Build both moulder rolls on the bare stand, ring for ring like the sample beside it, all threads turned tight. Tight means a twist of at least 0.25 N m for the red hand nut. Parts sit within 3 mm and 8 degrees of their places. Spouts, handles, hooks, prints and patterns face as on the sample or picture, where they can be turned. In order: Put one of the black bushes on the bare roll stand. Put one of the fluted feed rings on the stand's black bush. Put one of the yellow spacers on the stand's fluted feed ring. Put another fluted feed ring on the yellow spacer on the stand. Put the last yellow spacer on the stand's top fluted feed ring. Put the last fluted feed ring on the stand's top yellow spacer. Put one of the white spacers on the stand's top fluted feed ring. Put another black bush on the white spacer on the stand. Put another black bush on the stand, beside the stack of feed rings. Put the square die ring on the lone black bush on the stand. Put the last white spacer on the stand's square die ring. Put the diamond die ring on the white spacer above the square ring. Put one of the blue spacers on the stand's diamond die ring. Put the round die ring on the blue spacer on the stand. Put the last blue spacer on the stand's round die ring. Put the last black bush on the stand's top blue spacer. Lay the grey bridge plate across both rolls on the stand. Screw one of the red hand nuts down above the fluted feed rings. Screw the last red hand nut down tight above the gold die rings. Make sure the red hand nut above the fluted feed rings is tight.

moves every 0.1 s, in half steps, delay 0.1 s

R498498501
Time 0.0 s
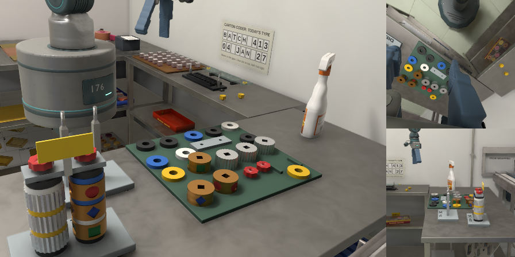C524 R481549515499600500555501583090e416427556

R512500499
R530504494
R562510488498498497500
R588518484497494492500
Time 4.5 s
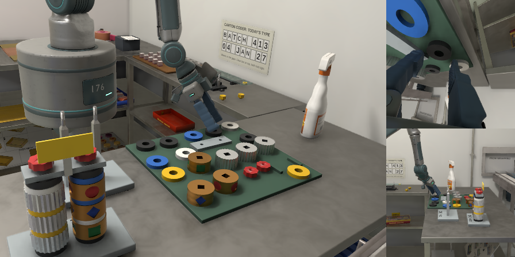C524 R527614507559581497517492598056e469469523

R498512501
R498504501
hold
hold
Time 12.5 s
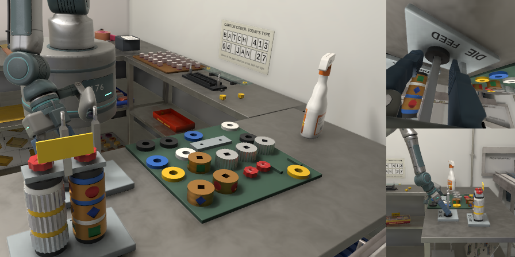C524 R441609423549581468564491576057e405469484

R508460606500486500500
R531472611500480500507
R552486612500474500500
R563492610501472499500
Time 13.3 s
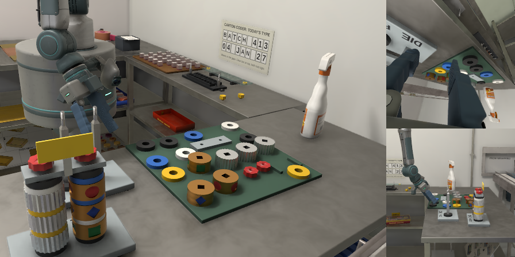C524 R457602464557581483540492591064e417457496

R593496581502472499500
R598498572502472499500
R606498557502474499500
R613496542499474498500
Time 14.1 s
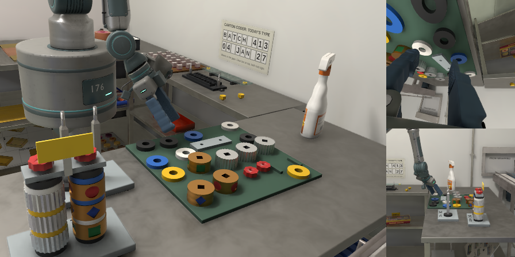C524 R499602483558581505503492600064e444460506

R613496475500474498500
R613496472500474498500
R614498471500474498500
R609500473500476498500
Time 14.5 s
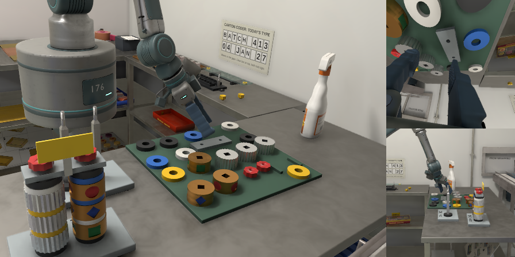C524 R522602478557581515485492599064e454470505

R596504474500482500500
R577506479500490500500
R549508487
R527506494
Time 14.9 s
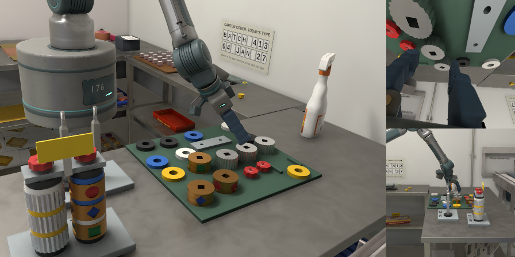C524 R541604472554581522474491596064e462480503

hold
R502498500498500498500
hold
hold
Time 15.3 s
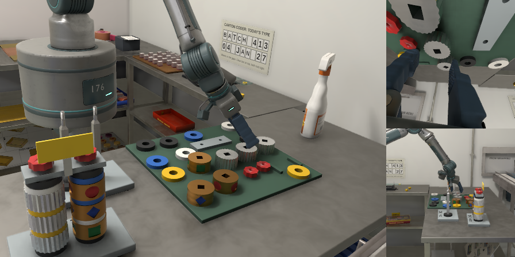C524 R543605472554581522474492596064e462481503

hold
hold
R498498500
hold
hold
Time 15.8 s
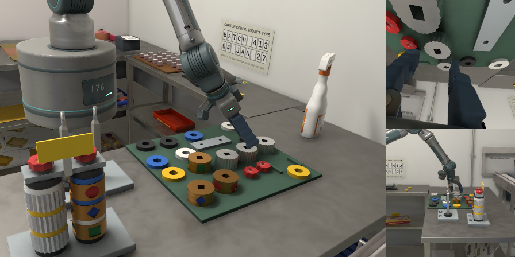C524 R543605472555581522474492596064e462481503

hold
R498510502
R500522500
R500528500
R500524500
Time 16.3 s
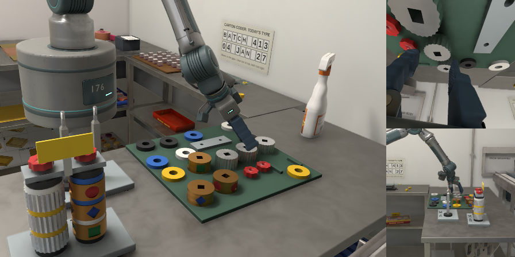C524 R543608471555581522474492596064e463484502

R498520502
R498520502
R498512502
R500504502
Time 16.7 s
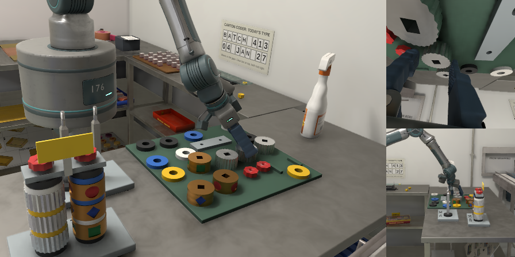C524 R543613471555581522474491596064e464487501

hold
R498498502500500500481
R498498502
hold
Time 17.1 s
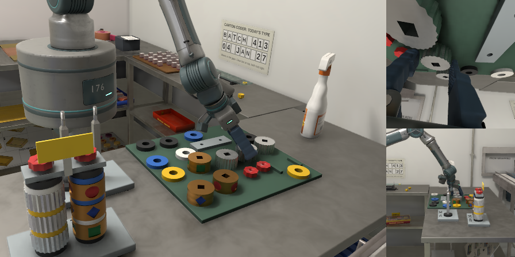C524 R543613471555581522474491596064e464487501

hold
hold
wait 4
R498478502
R496458502
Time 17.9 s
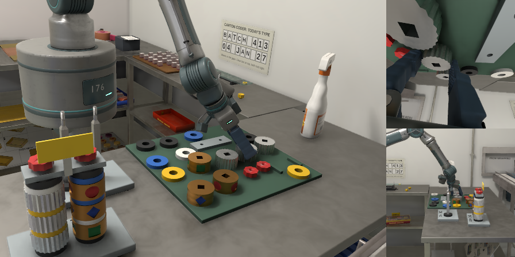C524 R543613471555581522474491596059e464487501

R481430492
R459418485
R434420470
R415434463
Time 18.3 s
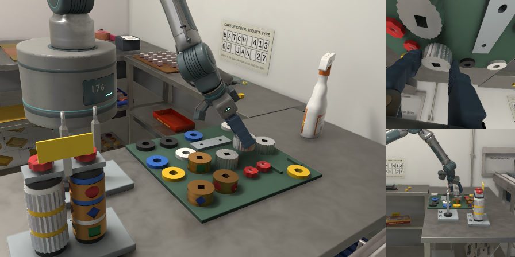C524 R538600469555581522474492596059e457476502

R405446457
R405448456500500500500
R405448458500502500500
R405448458
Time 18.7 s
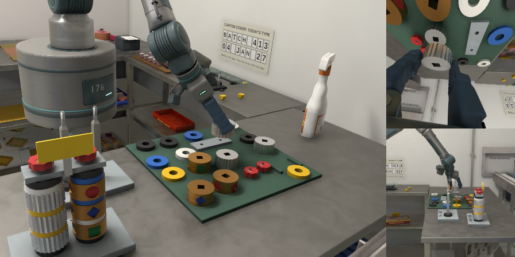C524 R520590460555581522474491596059e444467499

R405448459
R405448457
R405450457
R405448457
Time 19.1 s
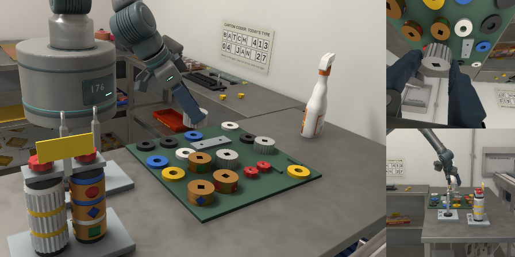C524 R501580452555581522475491596059e432460498

R407448459
R407448458498502500500
R405452457
R403452457
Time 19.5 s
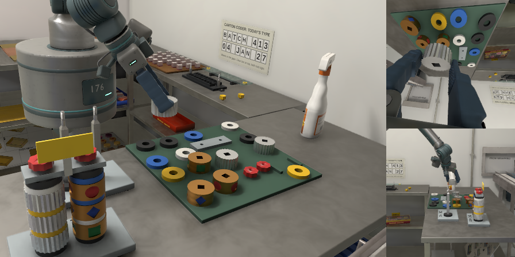C524 R482570443555581521476491597059e421455498

R403456457
R401460455
R401464455
R399470455
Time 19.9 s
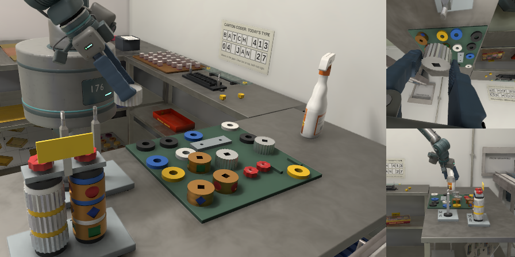C524 R460562433555581521476491597059e410454496

R399476457500502500500
R401486457
R418498463
R437510473
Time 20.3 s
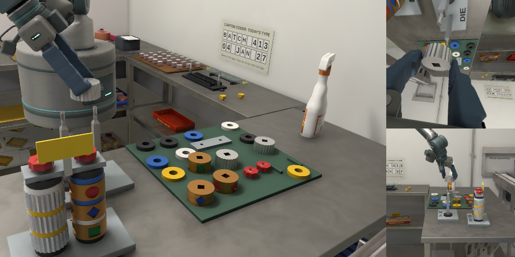C524 R442559425556580521477491597059e401458492

R465514486
R484514497
R496506502
hold
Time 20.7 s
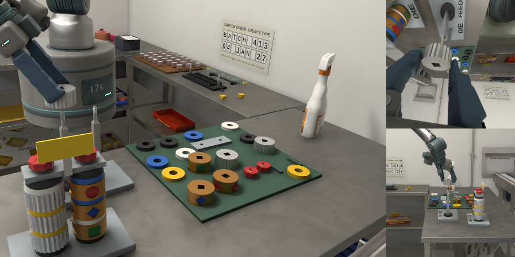C524 R436563422556580521477491597059e399460490

hold
R500516504
R500536504498500500500
R500554504
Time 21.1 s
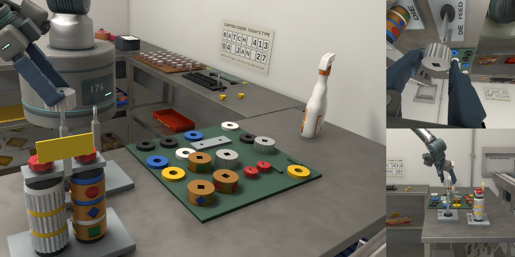C524 R436567422555581521477491597059e399462489

R500556502
R500564504
R500572504
R498578504
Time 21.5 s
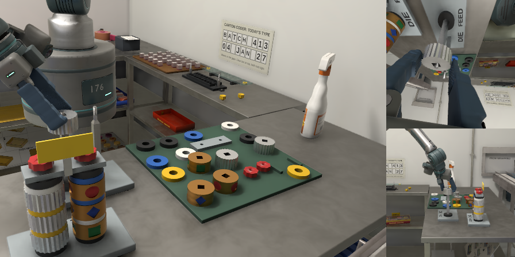C524 R436580422555581521477491597059e399468484

R498578502
R498576502
R498574502
R498570502
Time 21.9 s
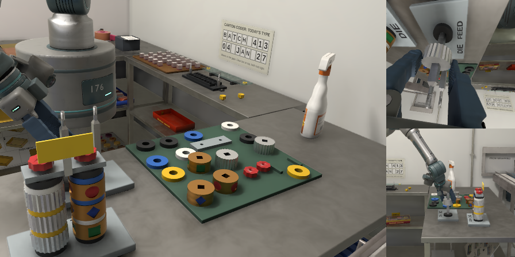C524 R436597422556580521477491597059e399478478

R498560502
R498542502
R498526502
R498510502
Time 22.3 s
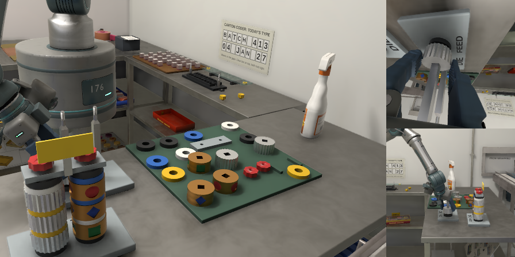C524 R436607423556581521476491597059e399485474

R500504502500502500510
R500498502500500500505
hold
hold
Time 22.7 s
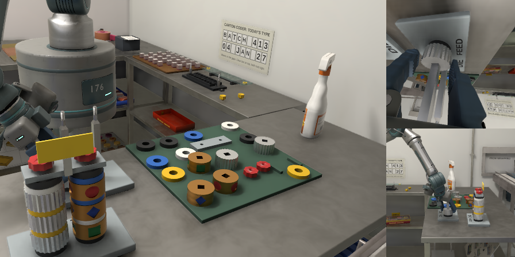C524 R436608423555580521476491597064e399485474

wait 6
R500496506
R500490508
R500472508
R500450504
R500420502
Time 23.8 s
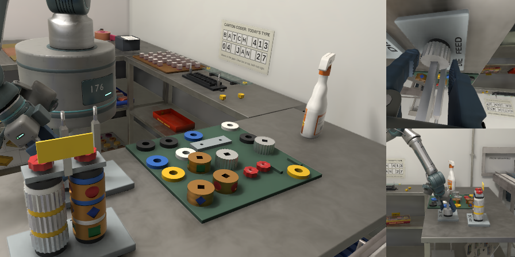C524 R436603423556581521477491597064e399482476

R500396502
R500380504500502500500
R500378504500502500496
R506378504
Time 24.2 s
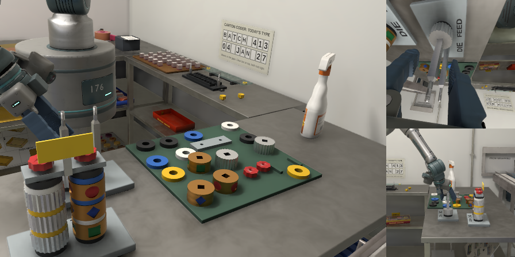C524 R436585423555581520478491597064e399468484

R516384507
R541404512
R567430518500500500500
R595470524
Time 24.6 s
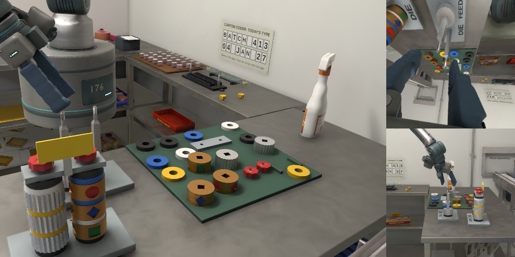C524 R441564424555581520478491597060e403458492

R607502526
R613524527
R611532524500502498500
R611534526
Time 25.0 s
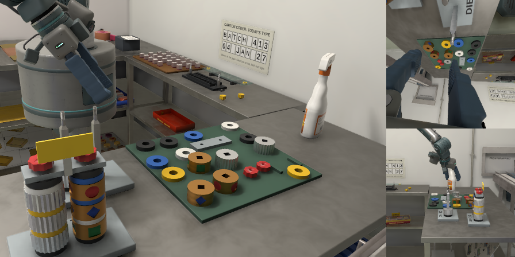C524 R463565428555581520478491597060e413458493

R609534527
R611534529500502500500
R611534526
R611534526
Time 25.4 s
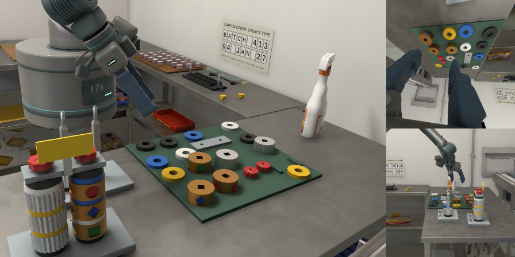C524 R485572433555581519479491597060e426463493

R609532525498502498500
R609534527
R609532527
R609534527500502498500
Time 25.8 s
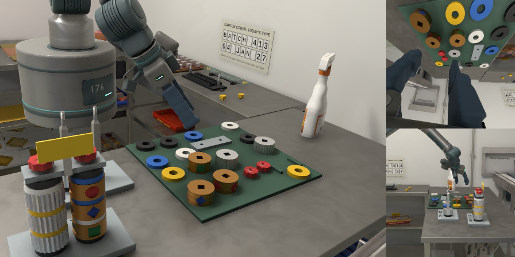C524 R507580438555581519480491598060e438470493

R611534525
R611534527
R610534525498502500500
R610534525
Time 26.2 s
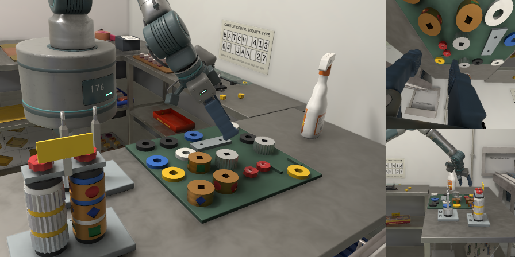C524 R530587443556581518481491598060e451480494

R610532525
R610534525500502498500
R610534525
R610538525498502498500
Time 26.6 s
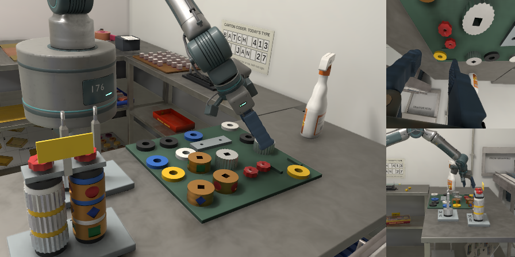C524 R552595447555581518482491598060e463494497

R606538524
R592536522498502498500
R574532516
R548522510
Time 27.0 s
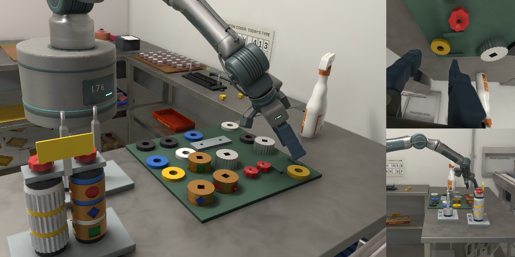C524 R573603452555581517482491598060e473513500

R524516506
hold
R498500502
hold
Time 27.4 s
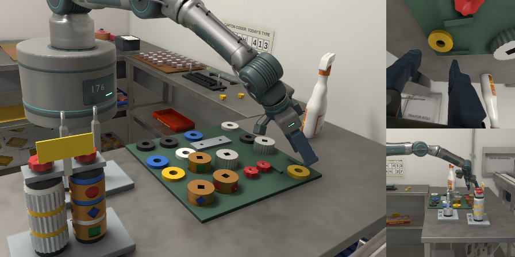C524 R578606452556581517483492598060e474519501

hold
hold
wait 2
R496496504
R494496504
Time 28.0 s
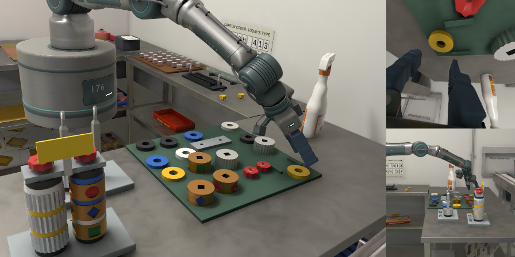C524 R578606452556581516483492598060e474519501

hold
hold
hold
R498516504
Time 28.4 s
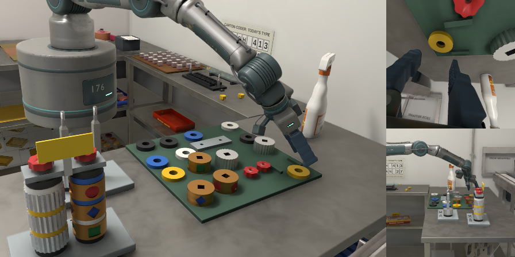C524 R578606452556581516483492598060e474519501

R496534504
R496544504
R498532502500500498500
R496526502
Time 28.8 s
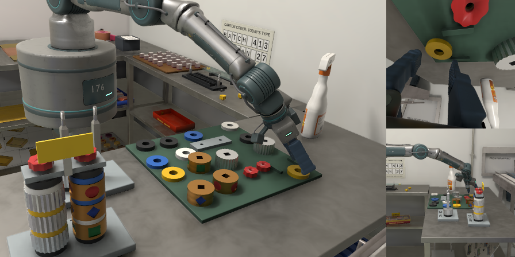C524 R578613452556581517483492598060e474526500

R496518502
R498512504
hold
hold
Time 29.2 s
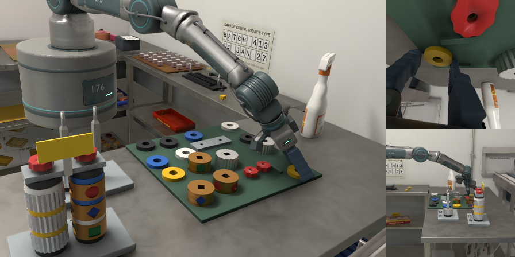C524 R578617452556581517483492598060e474529500

R496498504
R496498504500500500481
hold
hold
hold
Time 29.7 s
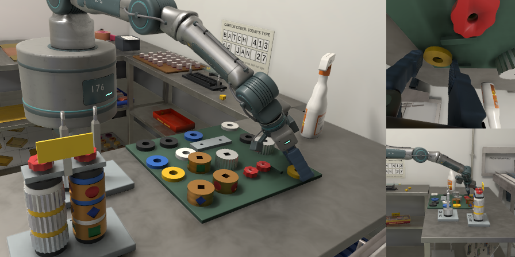C524 R578617452556581517483492598054e474530500

hold
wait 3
R496478506
R490456506
R472428498500502500500
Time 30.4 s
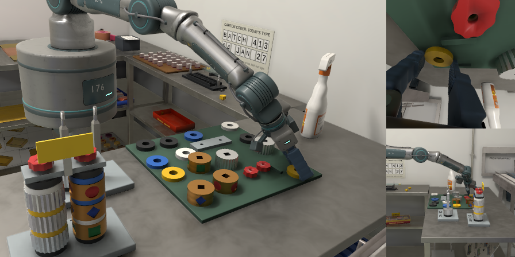C524 R577613452557581517483492598053e474525500

R448420490500504500500
R422426482500510500500
R402444477500516502500
R391454475500522502500
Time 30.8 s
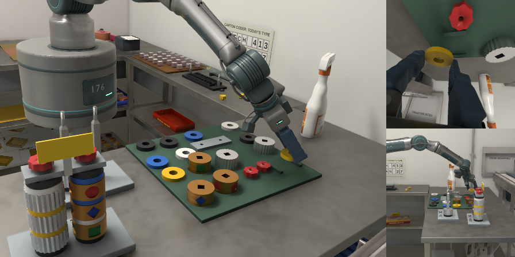C524 R566601449558580514488492599053e468499499

R390456475500524502500
R393456473500524502500
R393456474500524502500
R393458472500524502500
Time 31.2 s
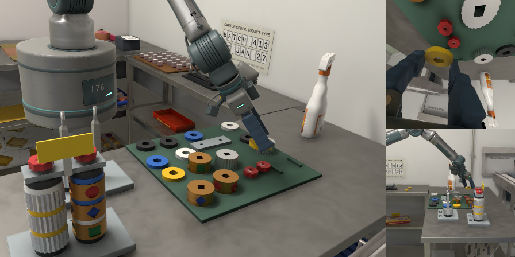C524 R545592444559581504504492600053e456479499

R393456472500524500500
R392456473500524500500
R392456475501524502500
R392456475501524502500
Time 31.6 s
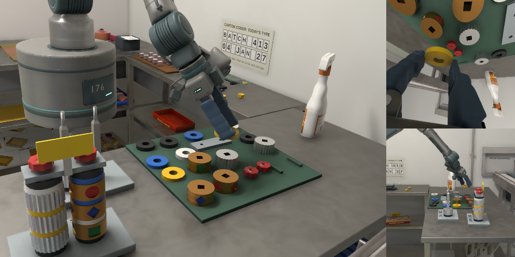C524 R523584438559580494521492597053e443465500

R392456473501524502500
R391458473500524500500
R392458472500524500500
R393458473500524500500
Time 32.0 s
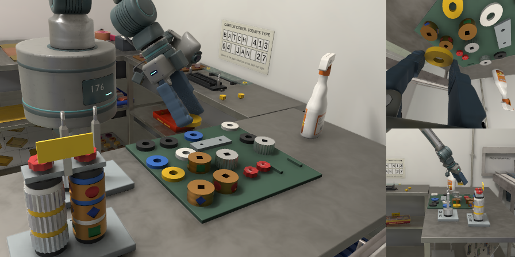C524 R501576433557580484537492593053e431455503

R392460471501524502500
R391464473500526503500
R389466473500526503500
R387468474498524501500
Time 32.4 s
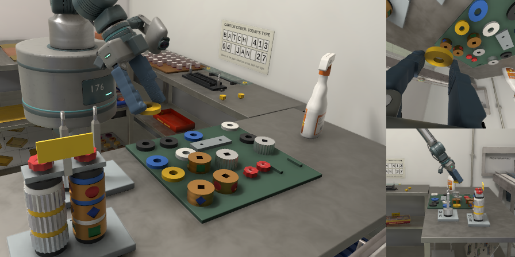C524 R480568427553581475553492585053e420448507

R385474471500524500500
R385482471500524500500
R390488473500522500500
R404498478499516502500
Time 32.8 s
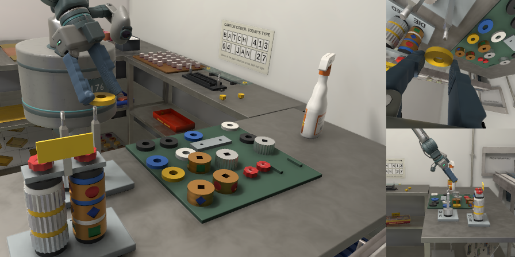C524 R454564420548580466567491574053e409444509

R425508484499510502500
R457516491
R482516497
R496508502
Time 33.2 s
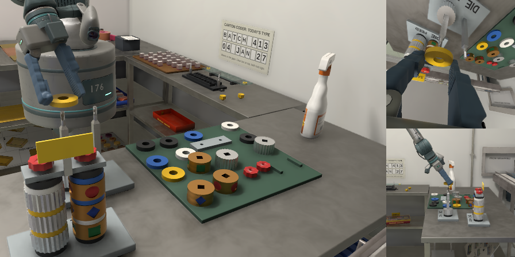C524 R444566418547581463570492571053e405445507

R498502503
hold
hold
hold
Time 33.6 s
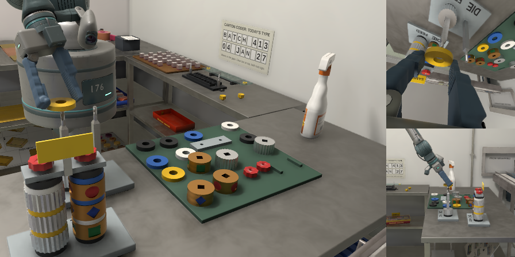C524 R443567418546581463570492571053e405445506

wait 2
R502498504
R504498505
hold
R500496503
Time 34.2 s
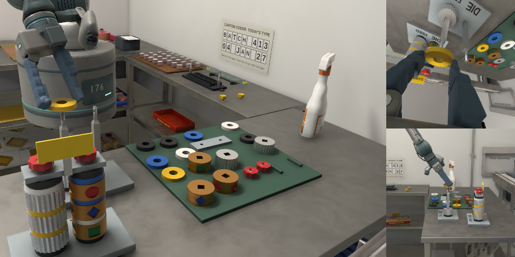C524 R444567418546581463570492571053e406445506

hold
hold
R499516502
R499536502
R499554502
